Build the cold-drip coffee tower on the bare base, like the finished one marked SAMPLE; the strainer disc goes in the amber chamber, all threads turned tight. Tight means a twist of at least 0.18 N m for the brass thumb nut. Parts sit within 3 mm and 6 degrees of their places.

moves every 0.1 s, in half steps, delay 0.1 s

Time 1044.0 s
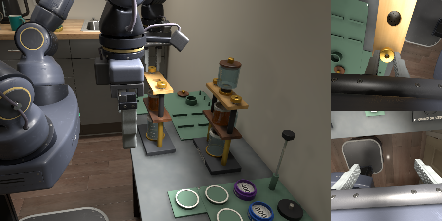C528 R486560346500600500523500403110e416479318 L491569448500600500404500472026e433483493

L502502501500542500500
L502502501500542500500e509512513
L502502501500542500500
L502502501500542500500
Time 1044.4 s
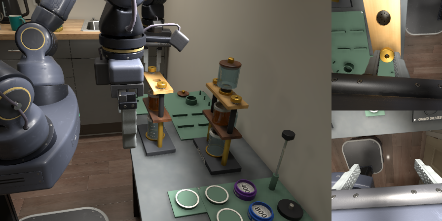C528 R486560346500600500523500403110e416479318 L491569448500600500400500497026e434485495

L502502501500544500500
L502502501500542500500
L502502501500534500500
hold
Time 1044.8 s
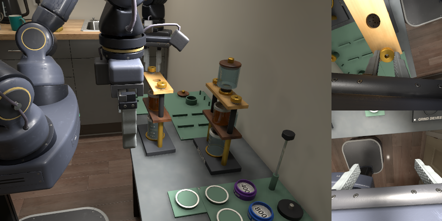C528 R485560346500600500523500403110e416479318 L492569448500600500403500524026e435486496

hold
hold
L500502500500500500510
hold
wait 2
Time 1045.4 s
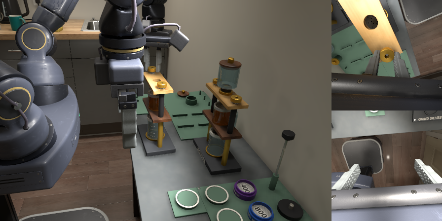C528 R486560346500600500523500403110e416479318 L492569448500600500404500527036e435486496

hold
hold
L494498498
L494496492
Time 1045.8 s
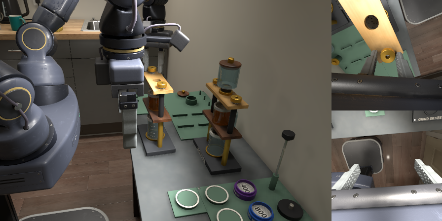C528 R486560346500600500523500403110e416479318 L492569448500600500404500526036e435486496

L494496490501476498500
L497498495500432500500
L498500499500398500500
L499498502500386500500
